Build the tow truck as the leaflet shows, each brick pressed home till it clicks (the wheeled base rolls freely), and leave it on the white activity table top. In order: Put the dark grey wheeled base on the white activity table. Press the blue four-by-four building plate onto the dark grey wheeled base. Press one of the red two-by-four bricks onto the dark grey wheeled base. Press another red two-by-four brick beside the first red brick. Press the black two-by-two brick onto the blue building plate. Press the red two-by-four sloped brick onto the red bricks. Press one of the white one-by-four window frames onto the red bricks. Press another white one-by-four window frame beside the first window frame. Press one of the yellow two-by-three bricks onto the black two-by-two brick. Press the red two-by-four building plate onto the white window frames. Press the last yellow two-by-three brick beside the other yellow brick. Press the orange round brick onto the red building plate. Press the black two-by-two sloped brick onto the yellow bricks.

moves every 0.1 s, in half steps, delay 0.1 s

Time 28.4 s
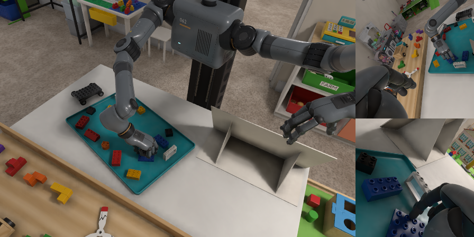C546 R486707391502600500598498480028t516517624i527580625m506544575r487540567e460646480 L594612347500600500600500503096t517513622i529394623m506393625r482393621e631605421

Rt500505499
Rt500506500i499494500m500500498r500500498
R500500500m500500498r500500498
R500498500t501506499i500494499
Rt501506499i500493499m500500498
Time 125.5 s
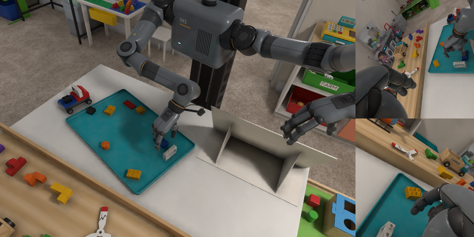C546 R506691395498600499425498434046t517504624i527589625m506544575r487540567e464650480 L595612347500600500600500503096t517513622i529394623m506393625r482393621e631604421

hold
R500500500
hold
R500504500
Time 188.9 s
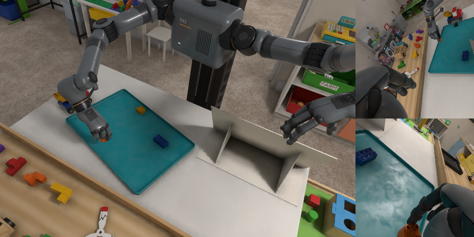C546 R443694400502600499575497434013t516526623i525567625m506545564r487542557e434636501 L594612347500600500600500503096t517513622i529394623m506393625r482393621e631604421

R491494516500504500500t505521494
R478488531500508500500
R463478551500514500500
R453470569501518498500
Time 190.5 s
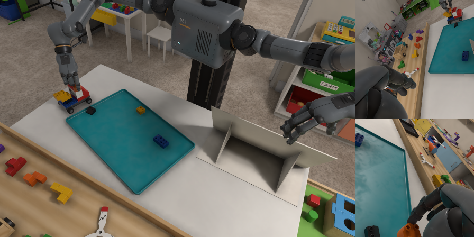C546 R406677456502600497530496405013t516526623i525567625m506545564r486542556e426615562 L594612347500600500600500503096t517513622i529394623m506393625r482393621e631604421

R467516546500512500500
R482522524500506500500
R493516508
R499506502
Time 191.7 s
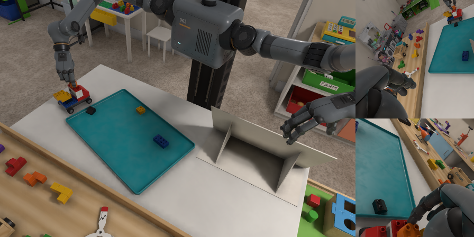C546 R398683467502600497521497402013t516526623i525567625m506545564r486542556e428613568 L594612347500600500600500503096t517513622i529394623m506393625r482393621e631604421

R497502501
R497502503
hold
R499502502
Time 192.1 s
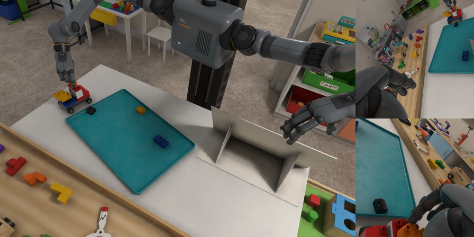C546 R398684467502600497521497402013t516526623i525567625m506545564r486542556e428613568 L594612347500600500600500503096t517513622i529394623m506393625r482393621e631604421

R500504500
hold
R500508500
R499512502
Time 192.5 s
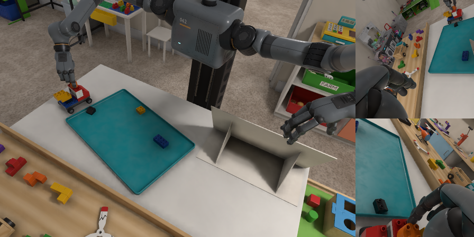C546 R398684467502600497521497402013t516526623i525567625m506545564r486542556e428613568 L595612347500600500600500503096t517513622i529394623m506393625r482393621e631604421

R499514502
R499518502t506521493i498478492
R497522501t506522493
R497524501i498477492
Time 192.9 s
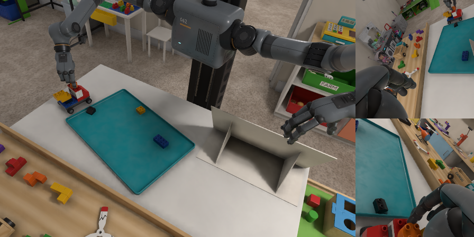C546 R398685467502600497521497402013t516526623i525567625m506545564r486542556e428613567 L595612347500600500600500503096t517513622i529394623m506393625r482393621e631604421

Rt506524493i498476491
Rt506525492i498474490
hold
hold
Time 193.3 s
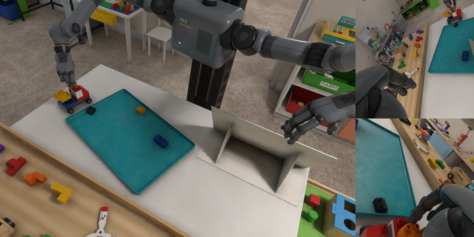C546 R398685467501600497521496402013t516526623i525567625m506545564r486542556e428614567 L595612347500600500600500503096t517513622i529394623m506393625r482393621e631604421

R499516502
R499510502
R499506502
R500502500t504519495i498481494
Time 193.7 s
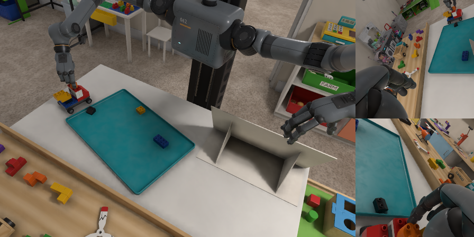C546 R398685467502600497521497402013t516526623i525567625m506545564r486542556e428614567 L595612347500600500600500503096t517513622i529394623m506393625r482393621e631604421

Rt501506499i499493499
Rt500499500i500501500
Rt500499500i500501500
Rt500499500i500502500
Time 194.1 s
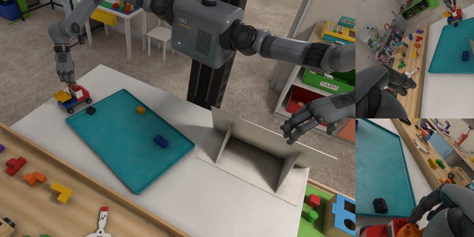C546 R398685467502600497521497402015t516525623i525568625m506545564r486542556e428614567 L594612347500600500600500503096t517513622i529394623m506393625r482393621e631604421

Rt500498500i500502500
Rt501494500i501505500m500500502r500499502
Rt501492500i501506499m500499506r500499505
Rt501491500m500498507r500500506
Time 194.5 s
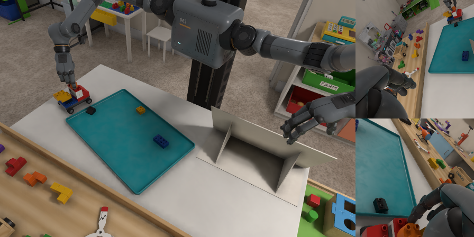C546 R398685467502600497521497402020t516522623i526572625m506545564r487542557e428614567 L594612347500600500600500503096t517513622i529394623m506393625r482393621e631604421

Ri500502500m500499507r500499505
Rt500498500m500500506r500499505
Rt500501500r500499504
R500498500t500502500
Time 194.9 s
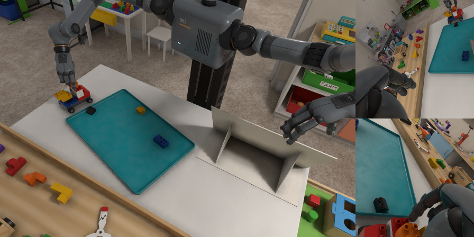C546 R398685467502600497521497402028t517515623i526575625m506543573r487541564e428614567 L594612347500600500600500503096t517513622i529394623m506393625r482393621e631604421

Rr500500502
hold
R500496500
R500482500
R503466499500498500500
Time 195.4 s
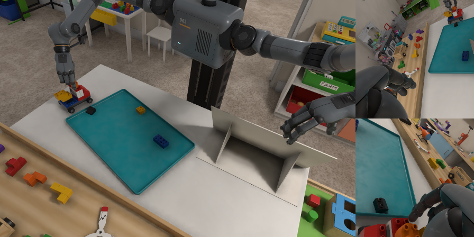C546 R398685467502600497521497402026t517517623i526575625m506544574r487541567e428614567 L594612347500600500600500503096t517513622i529394623m506393625r482393621e631604421

R513452491498488499500
R529450482498478499500t500502501i500497500
R540470473500472500500t500508501i499491500
R546498466500466500500t500511500i499487500
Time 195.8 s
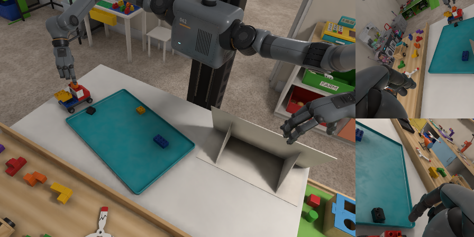C546 R401676465502600496529496404025t517517623i526575625m506544574r487541567e428612567 L594612347500600500600500503096t517513622i529394623m506393625r482393621e631604421

R547524464500462500500t500512500i499488500e483528459
R547544464501464498500t500505500i500493500
R546560466501466498500t500503500
R543568469500468500500i500498499
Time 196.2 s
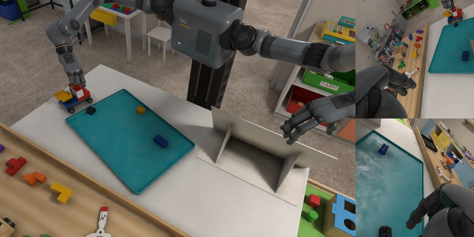C546 R412679457503600497554496416007t517529624i525561625m506544574r487541567e424618559 L594612347500600500600500503096t517513622i529394623m506393625r482393621e631604421

R532556476500474500500t500505498i499495498m500500499r500500499
R521538486500484500500t500503500i500500499m500500501r500499500
R510518495i500501501
R504504499498498499500i500503501m500500501r500500501
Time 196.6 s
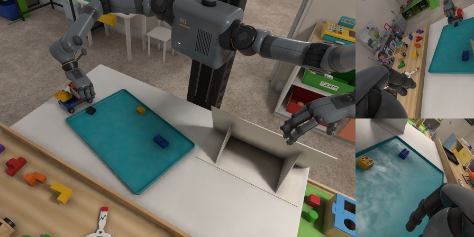C546 R419692452504600499569496428002t517532623i524558624m506544574r487540566e423627551 L594612347500600500600500503096t517513622i529394623m506393625r482393621e631604421

hold
hold
R496520499500498500500
R492540498500496500500
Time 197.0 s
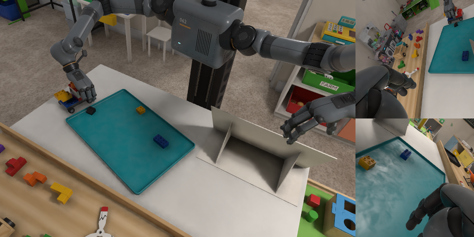C546 R419692451504600498570495429003t517532624i525560625m506544575r487540567e423627550 L594612347500600500600500503096t517513622i529394623m506393625r482393621e631604421

R494546498500496500500
R496542499
R498530499
R503518499
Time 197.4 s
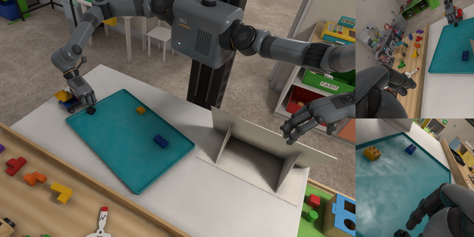C546 R418701451505600498572495431003t517532624i525561625m506544575r487540567e423632548 L594612347500600500600500503096t517513622i529394623m506393625r482393621e631604421

R512510495
R519504491
R522502490
R520500489
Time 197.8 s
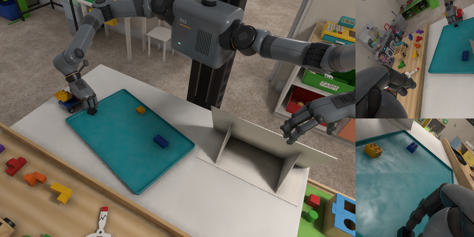C546 R420703450504600498572495430003t517532624i525561625m506544575r487540567e423634547 L594612347500600500600500503096t517513622i529394623m506393625r482393621e631604421

R513492493
R505484497t499498499i500502500e498488499
R500472500t500492499i501508500e496480499
R500464500t500489500i501511500
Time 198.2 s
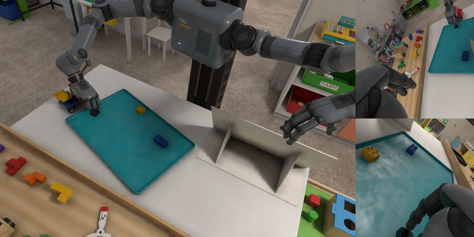C546 R423702448504600498572495430004t517532624i525561625m506544575r487540567e423633547 L594612347500600500600500503096t517513622i529394623m506393625r482393621e631604421

R499468502
R500476500
R500488500
R500496500
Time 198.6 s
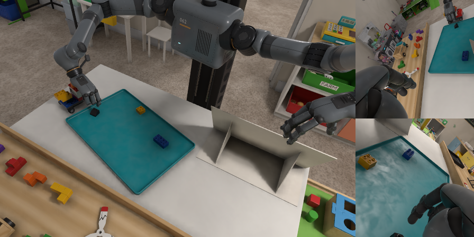C546 R423695449504600498572495430019t517522624i526571625m506544575r487540567e423629548 L594612347500600500600500503096t517513622i529394623m506393625r482393621e631604421

hold
hold
R497502495502492501500t500499500i500501500
R495502490501486503500
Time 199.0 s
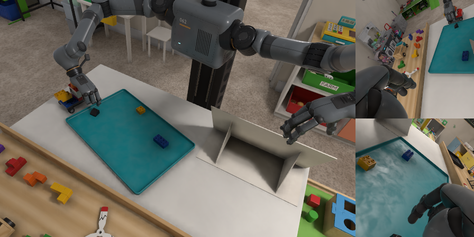C546 R423695448504600498572496431020t517521624i526572625m506544575r487540567e423629548 L594612347500600500600500503096t517513622i529394623m506393625r482393621e631604421

R495502488501486503500i500501500
R497500491499488502500t500499500
R497500495499492502500
hold
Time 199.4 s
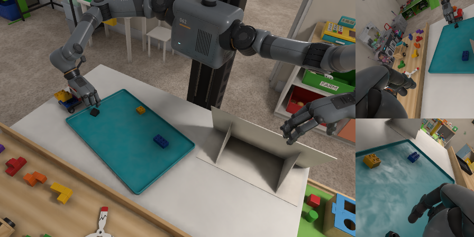C546 R422695446503600499579497439022t517520624i526573625m506544575r487540567e422631543 L594612347500600500600500503096t517513622i529394623m506393625r482393621e631604421

hold
hold
R500520500
R500540500
R500548500
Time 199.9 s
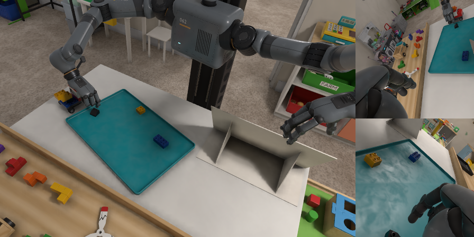C546 R422697446503600499579497439022t517520624i526573625m506544575r487540567e423632542 L594612347500600500600500503096t517513622i529394623m506393625r482393621e631604421

R498544499
R500536500
R500524500
R500510500
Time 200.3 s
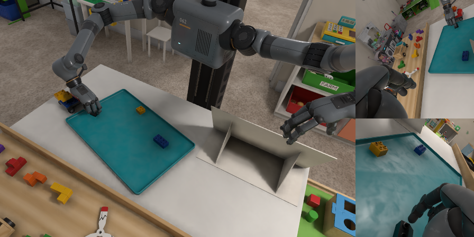C546 R422706446503600499579497439022t517520624i526573625m506544575r487540567e423637541 L594612347500600500600500503096t517513622i529394623m506393625r482393621e631604421

hold
R500500500t500503500i500498500
Rt500506500i500495500
hold
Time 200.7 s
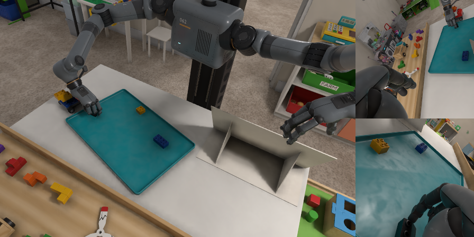C546 R422708446503600499579497439020t517521624i526572625m506544575r487540567e424637540 L594612347500600500600500503096t517513622i529394623m506393625r482393621e631604421

Rt500505500i500495500
Rt500501500i500499500
Rt501510497i499490497m500500498r500500498
Rt502520494i498480493m500500497r500500497
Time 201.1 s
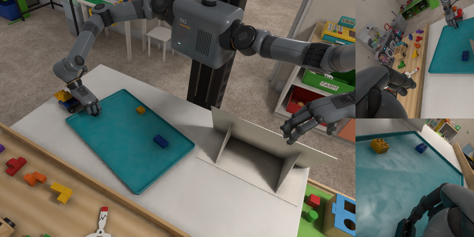C546 R422708446503600499579497439016t517524624i526569625m506544575r487540567e424637540 L594612347500600500600500503096t517513622i529394623m506393625r482393621e631604421

Rt503527491i498474490
Rm500500497r500500497
Rm500500497r500500497
R499498502t507526492m500500497r500500497
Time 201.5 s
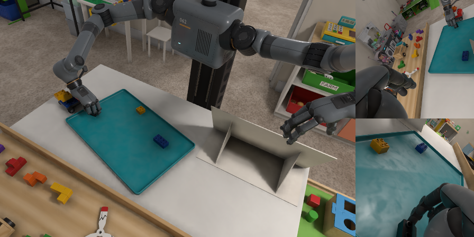C546 R422708446503600499579497439012t514527623i525567624m506544571r487540564e424637540 L594612347500600500600500503096t517513622i529394623m506393625r482393621e631604421

R499490502m500500497r500500497
R500480500
R500462500m500500497r500500497
R500450500e494472505
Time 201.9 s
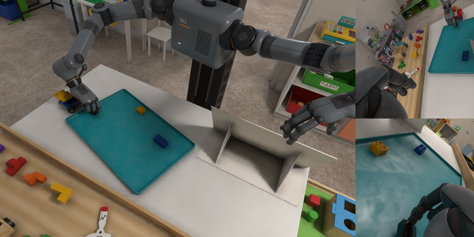C546 R422705446503600499579497439012t514527623i525567624m506544568r487540560e423636541 L594612347500600500600500503096t517513622i529394623m506393625r482393621e631604421

R500452500i498475490m500500497r500501498
R502464501
R500480500
Rt507526491m500501498r500501499
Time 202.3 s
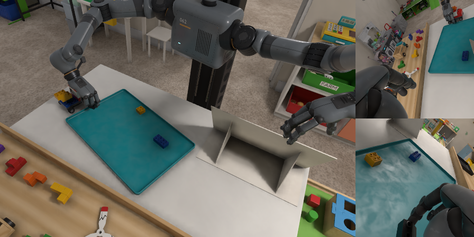C546 R422696446502600499579497439012t514527623i525567624m506544565r487541558e422632542 L594612347500600500600500503096t517513622i529394623m506393625r482393621e631605421

R500500500
hold
hold
hold
R489484503500502500500 L484500512t500496501i500504501m500505500r500505500
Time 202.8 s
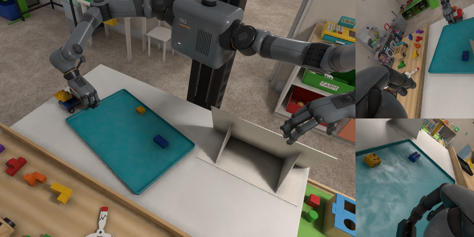C546 R422695446503600499579497439013t515527623i525567624m506545563r487542557e422631542 L594612347500600500600500503096t517513622i529394623m506393625r482393621e631605421

R478464504500506500500 L463500524499500502500
R464442508500510500500 L442498539499500504500i500504501m500505500r500505500
R451428510500514500500 L424496550t500494501i499506500m500505500r500505500
R436426512500518500500t508526491r500501499 L411498556501500504500t500492501m500505500r500505500
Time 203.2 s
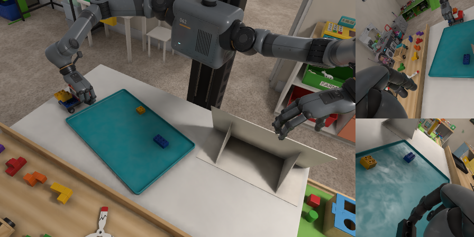C546 R417688447502600499576497436013t515527623i525567624m506545563r487542557e422628544 L587612352499600499600501503095t517509623i529398625m506398625r482398621e634600426

R423436512501522498500 L406500559500498506500i500505500m500505500r500505500
R410458514501524498500e499480496 L407500557500498506500t500495500i500505500m500505500r500505500e500458535
R405484515502526501500e499490489 L409498558500500506500t500497500i499506500m500505500r500505500
R415510511502524501500e498502485 L410500556500500506500t500497500m500505500r500505500e505502504
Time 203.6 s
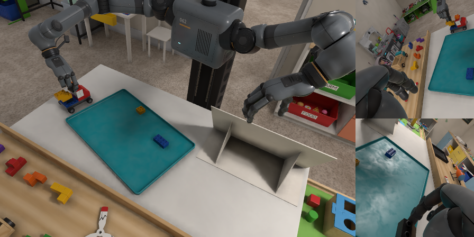C546 R401675450503600498565497424013t516527623i525567624m506545563r486543556e422623544 L567612364497600499600503504080t517501624i528405625m506404625r483404621e634585437

R432532510500520500500 L410500556500500506500t500496500i500505500m500505500r500505500e505516491
R458540506500512500500 L407498557500500506500i499505500m500505500r500505500e501522482
R482536503 L407498557501500504500t499497500i499505500m500505500r500505500e499544462
R497520501 L409500558501500504500t499496500i500505500m500505500r500505500e493582433
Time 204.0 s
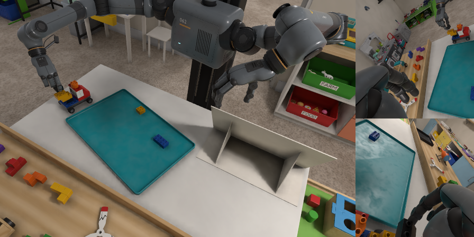C546 R386680452503600499553497416013t517526623i525567624m506545563r486543556e422625541 L547612377493600499600507503070t517497624i527412625m506410625r484410621e635587435

R500506500 L412500555500500506500i500505500m500505500r500505500e478592422
L407496557500500506500t500497500i500505500m500505500r500505500e458572426
L407500557500500506500t500497500i500505500m500505500r500505500e448550438
L406498561t500497500i500505500m500505500r500505500e443532447
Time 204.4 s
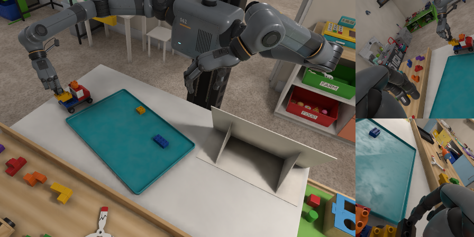C546 R386682452503600499553498415013t517526623i525567624m506545563r486543556e422626540 L527612390490600500599510504060t517493624i527418625m506416625r484416621e630605420

L408500560499500504500t500497500i500505500m500505500r500505500
L411500558500500506500t500496500i500505500m500505500r500505500
R503500499 L411502556500500506500t500496500i500505500m500505500r500505500
L410502556500500506500t500496500i500505500m500505500r500505500
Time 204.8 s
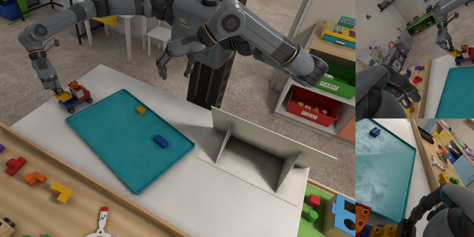C546 R385682452503600499553497415013t517526623i525567624m506545563r486543556e422626540 L506612403487599499599513504051t517490624i526424625m506422625r485422621e615611408

L409502558t500495500i500505500m500505500r500505500
L411502556501498504500t500495500i500505500m500505500r500505500
L411502556500498506500t500495500i500505500m500505500r500505500
L410500556500500506500t500495500i500505500m500505500r500505500
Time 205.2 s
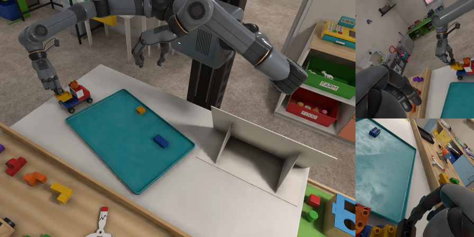C546 R385683452503600499553497415013t517526623i525567624m506545563r486543556e422626540 L486612416484599499599516504039t517485624i526430625m506428625r485428621e596612401

L410502554500500506500t500494500i500505500m500505500r500505500e413490496
L411504552t500494500i500505500m500505500r500505500
L410506554501498504500t500494500i500505500m500505500r500505500
L413514553500498506500t500494500i500505500m500505500r500505500
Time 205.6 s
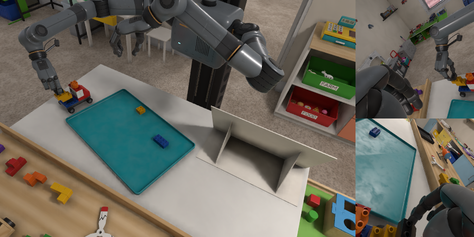C546 R386683452503600499553498415013t517526623i525567624m506545563r486543556e422626540 L466612428481598499598519504027t517478624i525436625m506434625r486434621e575610401

L413524551t500494500i500505500m500505500r500505500
L416540547501500504500t500494500i500505500m500505500r500505500
L421554545500500506500t500494500i499505500m500505500r500505500
L429564541500498506500t500494500i499506500m500505500r500505500
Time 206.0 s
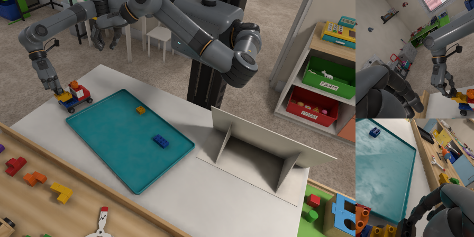C546 R386682452503600499553497415013t517526623i525567624m506545563r486543556e422626540 L447617441479598499598521504014t517471624i525442625m506440625r486440621e556610405

L432572538t500494500i499506500m500505500r500505500
L434576536501498504500t500494500m500505500r500505500e451532525
Re500498500 L434578536t500494500m500504500e452532527
Re500500500 L434578536501500504500t500494500e452534533
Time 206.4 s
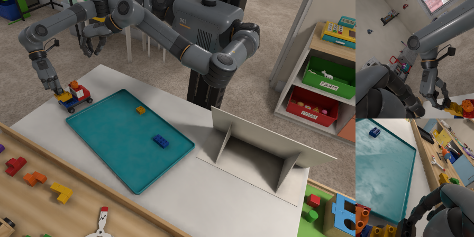C546 R386682452503600499553497415013t517526623i525567624m506545563r486543556e422626540 L431631451476597498597524505001t517465624i524448625m506446625r487446621e543616410

L435578534501500504500t500496499i500502499m500502499
L435578534501498504500t501488496i499506497m500504498
L435580534501498504500t502485494i499509496m500504498e452530546
L435578534e455526551
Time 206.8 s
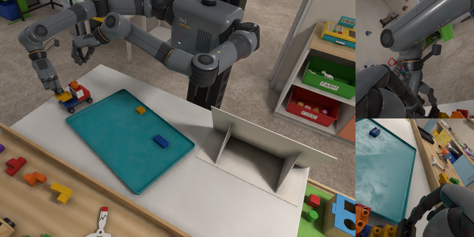C546 R385683452503600499553497415013t517526623i525567624m506545563r486543556e422626540 L416648460473596498596527505000t517460624i524449625m506449624r487448621e532623419

L437578533501498504500t501495498i500503499m500501500e456530555
L451580525t501499499i500502499m500501500
L464578514i500502499m500501500
L480564502
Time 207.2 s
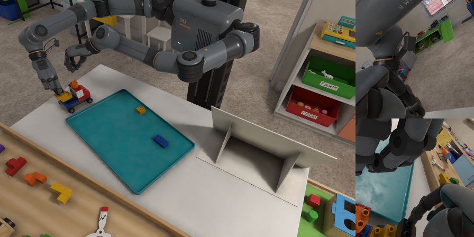C546 R385683452503600499553497415013t517526623i525567624m506545563r486543556e422626540 L403664469471596498596529505000t516459623i524449625m506450624r487448621e522628431

L493548496
L500526494
L502510494
hold
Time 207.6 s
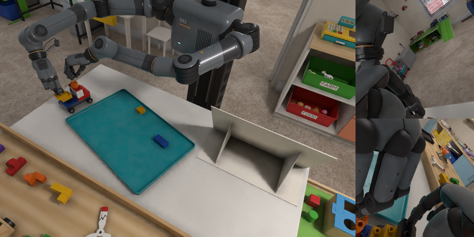C546 R385683452503600499553497415013t517526623i525567624m506545563r486543556e422626540 L400674470471596498596529505000t516460623i524449624m506450624r487448621e521634435

hold
hold
hold
L501498496
hold
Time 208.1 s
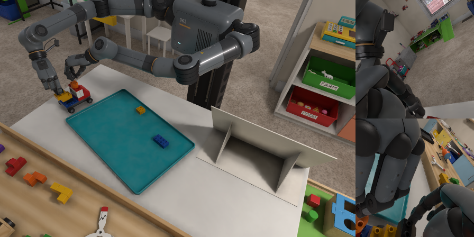C546 R385683452503600499553497415013t517526623i525567624m506545563r486543556e422626540 L400675469471596498596529506000t516460623i524449624m506450624r487448621e521634435

hold
hold
R498500499499498502500
R499502497499494502500
R499506496501492503500
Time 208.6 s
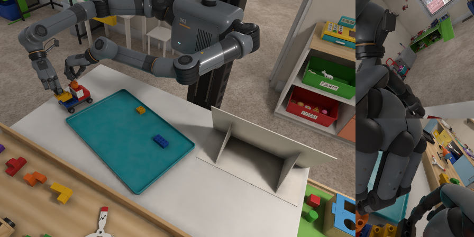C546 R385683452502600499554498416013t517526623i525567624m506545563r486543556e422626540 L400675469471596498596529506000t516460623i524449624m506450624r487448621e521634435

R499506496501494503500
R501504498499498502500
R500504500
R499504502
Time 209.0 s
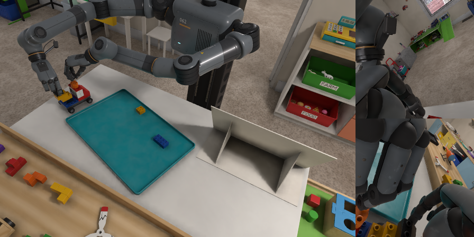C546 R385684451501600499557498418013t517526623i525567624m506545563r486543556e422627538 L400675469471596498596529506000t516460623i524449624m506450624r487448621e521634435

R499504502
hold
R499502502 L501502498
L499508496
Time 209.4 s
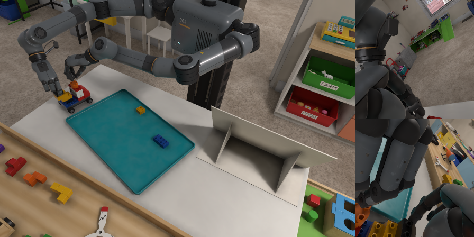C546 R385685451501600499557498418013t517526623i525567624m506545563r486543556e422627539 L400675469471596498596529506000t516460623i524449624m506450624r487448621e521634435

R500502500 L496516492
L497518495
R500504500 L499518497
L500516500
